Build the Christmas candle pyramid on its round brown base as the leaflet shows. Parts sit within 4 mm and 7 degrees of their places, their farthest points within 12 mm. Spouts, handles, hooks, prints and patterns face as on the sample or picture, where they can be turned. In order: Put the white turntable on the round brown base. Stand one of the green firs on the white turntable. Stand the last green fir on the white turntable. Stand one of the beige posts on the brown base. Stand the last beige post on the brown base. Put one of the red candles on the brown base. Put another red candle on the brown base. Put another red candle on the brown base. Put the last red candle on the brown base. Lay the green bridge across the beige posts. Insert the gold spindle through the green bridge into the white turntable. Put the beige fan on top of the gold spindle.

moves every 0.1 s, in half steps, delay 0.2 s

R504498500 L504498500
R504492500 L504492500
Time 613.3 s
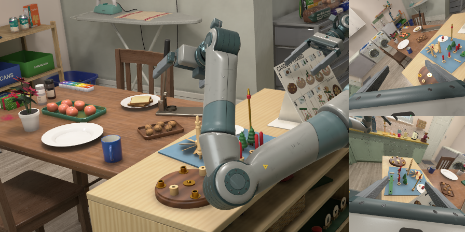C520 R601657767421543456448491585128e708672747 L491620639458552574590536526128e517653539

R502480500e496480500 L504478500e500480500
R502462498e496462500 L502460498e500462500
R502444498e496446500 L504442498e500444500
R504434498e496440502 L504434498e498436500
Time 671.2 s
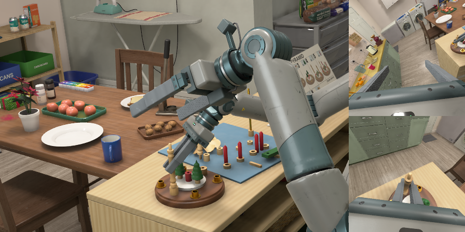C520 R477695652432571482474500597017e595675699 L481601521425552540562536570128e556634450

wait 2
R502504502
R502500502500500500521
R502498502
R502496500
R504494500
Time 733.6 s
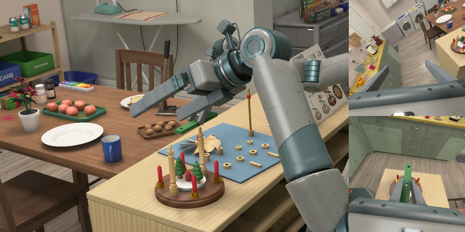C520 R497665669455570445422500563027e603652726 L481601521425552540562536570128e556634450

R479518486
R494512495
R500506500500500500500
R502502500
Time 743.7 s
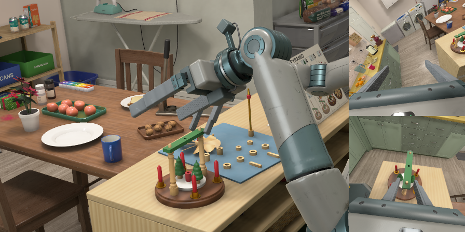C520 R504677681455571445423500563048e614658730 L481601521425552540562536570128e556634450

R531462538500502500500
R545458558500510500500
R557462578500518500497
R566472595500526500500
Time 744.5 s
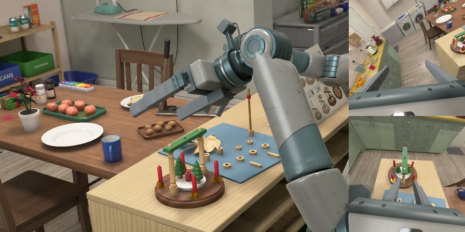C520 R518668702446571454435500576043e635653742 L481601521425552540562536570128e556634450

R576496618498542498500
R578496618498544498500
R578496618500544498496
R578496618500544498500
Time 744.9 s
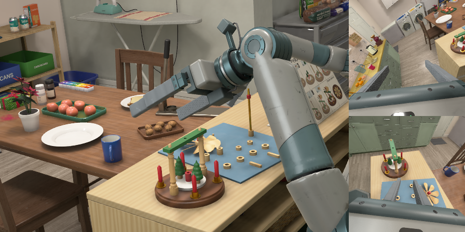C520 R531668722437571468457502590043e656650747 L481601521425552540562536570128e556634450

R578496618500542498500
R576496614498540500500
R575496610498540500500
R569502601500536500500
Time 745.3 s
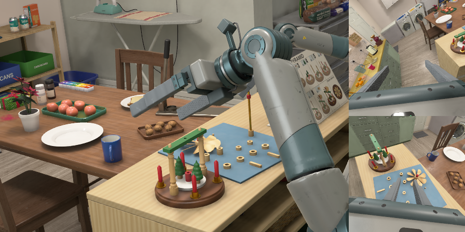C520 R545667743432572485482503598039e674644749 L481601521425552540562536570128e556634450

R562506591500532498500
R552514574500528498500
R543516561500522498500
R530516542500516500500
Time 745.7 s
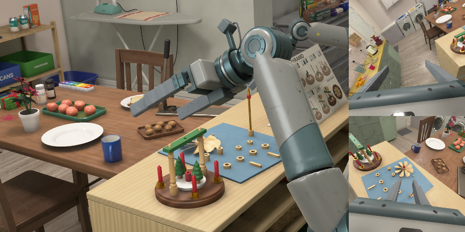C520 R557668760430572500503504600039e687637749 L481601521425552540562536570128e556634450

R520512526500510500500
R511506513
hold
hold
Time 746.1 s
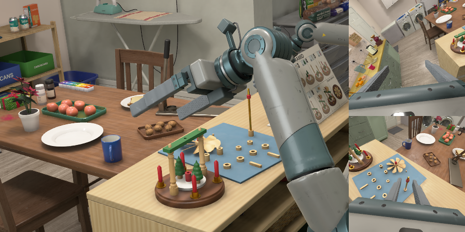C520 R562671768431572506512504599039e691635748 L481601521425552540562536570128e556634450

R502498500
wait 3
R500498498
hold
hold
R502500498
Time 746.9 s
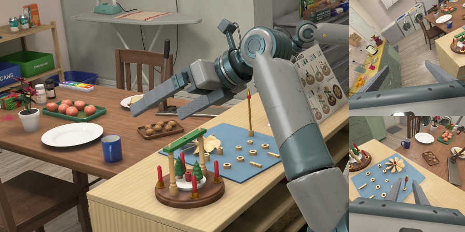C520 R562671768431572506513504599039e691636748 L481601521425552540562536570128e556634450

hold
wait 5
R496504500
R488512501
R476524502
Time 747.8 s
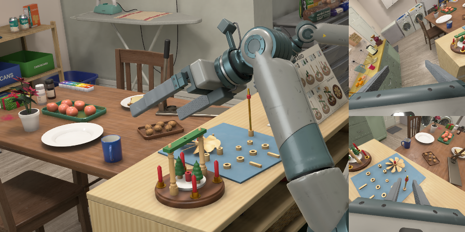C520 R562671768431572506513504599039e691636748 L481601521425552540562536570128e556634450

R468532503502500500500
R464536503
R466534503
R474528502
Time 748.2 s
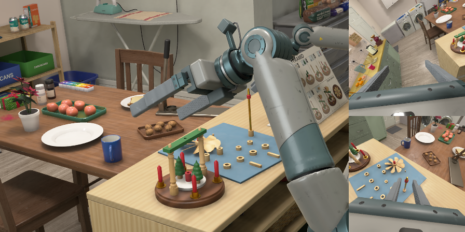C520 R557676768431572506513504599039e685641748 L481601521425552540562536570128e556634450

R482518502
hold
R498502500
hold
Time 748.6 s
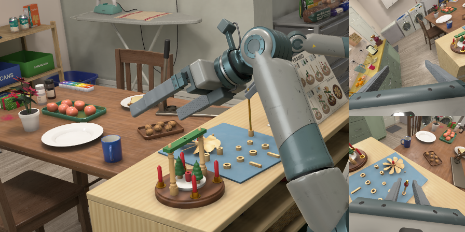C520 R552680769431572506513503599039e681645748 L481601521425552540562536570128e556634450

hold
R502498498500500500461
hold
hold
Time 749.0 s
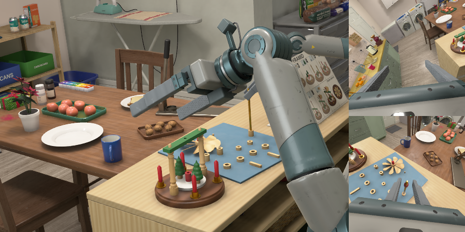C520 R552681769431572507513503599024e681645748 L481601521425552540562536570128e556634450

R502498500
R502494500
R502488500
R500472500
R500456498
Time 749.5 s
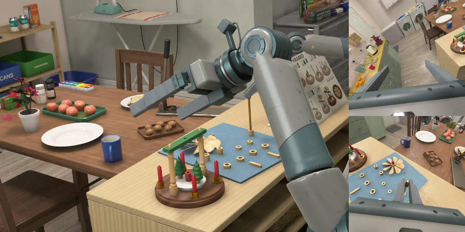C520 R552680769431572507513503599014e681645748 L481601521425552540562536570128e556634450

R493442487500498500500
R484434471500494500500
R469434446500488502500
R455438423500484502500
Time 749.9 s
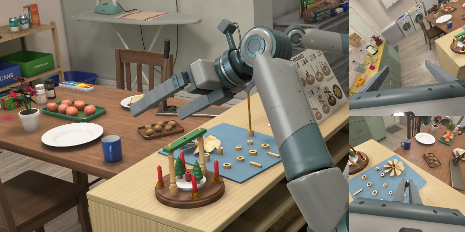C520 R551672767431572506511503599014e679643749 L481601521425552540562536570128e556634450

R446442404500480502500
R439444393500476502500
R436444387500474502500
R434444385500474500500
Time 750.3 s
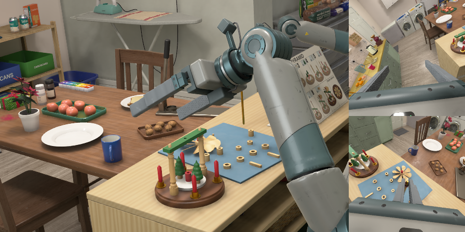C520 R543663755430572500502503600014e671643749 L481601521424552540562536570128e556634450

R436444383502476500500
R436444383502476502500
R436442385500474502500
R436442385500474502500
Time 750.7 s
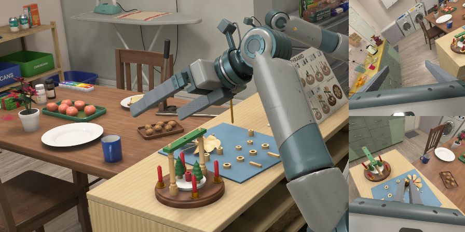C520 R530652732431572489485502599014e651644749 L481601521425552540562536570128e556634450

R436442385500474502500
R436444385500476502500
R438444385500476502500
R438442387500476502500
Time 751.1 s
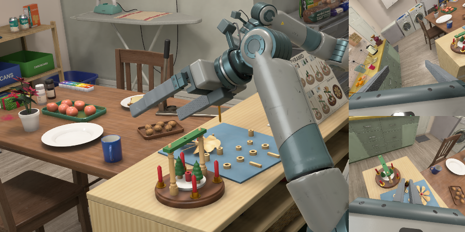C520 R518643712433571478470502595014e631641745 L481601521425552540562536570128e556634450

R441444389500476502500
R443448394500476502500
R447458400500478502500
R448468406500480502500
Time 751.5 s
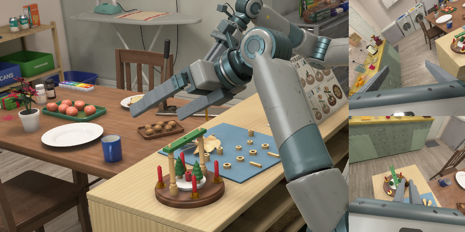C520 R506633693437571469457501590014e613635738 L481601521425552540562536570128e556634450

R450482408500480502500
R450494406500480502500
R455504413500480502500
R464514431500484502500e448508454
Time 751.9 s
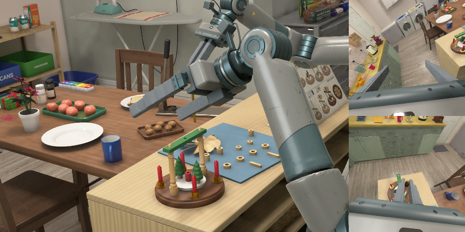C520 R497630676441571461446501584014e599632730 L481601521425552540562536570128e556634450

R476520454500490502500
R490522475
R497516490
hold
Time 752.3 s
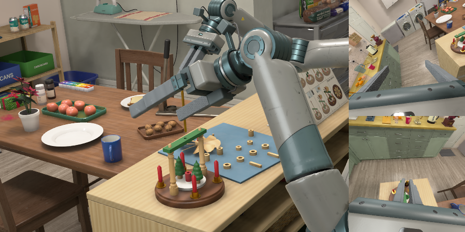C520 R491633666444571457439500580014e593634724 L481601521425552540562536570128e556634450

hold
hold
hold
R504498502
hold
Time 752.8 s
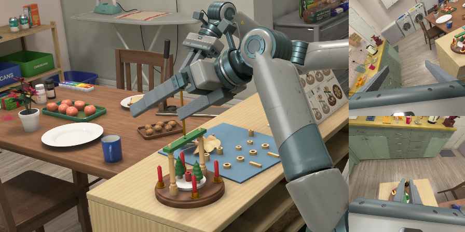C520 R491634666444571457439500580014e593634724 L481601521425552540562536570128e556634450

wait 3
R504496502
hold
hold
R504506504502500500500
R504512504
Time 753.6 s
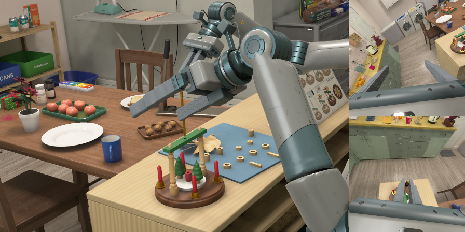C520 R491634666444571457439500580014e593634724 L481601521425552540562536570128e556634450

R504520504
R504524502
R504538502
R504552502
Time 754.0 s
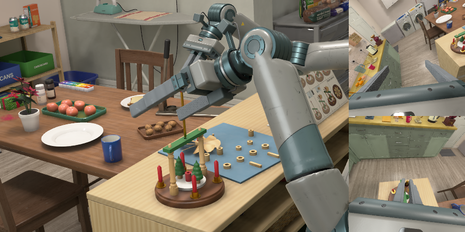C520 R491637666444571458439499580014e594636724 L481601521425552540562536570128e556634450

R502574502
R502590502500500498500
R504598502
R504596502
